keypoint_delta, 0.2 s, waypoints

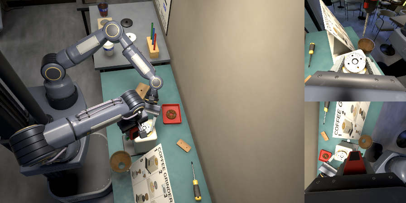R -32 892 400, -1 100 1, -85 0 -53, 42. L 19 1059 494, -22 57 -79, -96 0 27, 63. Base. Camera 1281, 5 85 52, 100 -5 0

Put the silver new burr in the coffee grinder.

R500499500492500495508500505 L500505500509499498490499503 B500500500
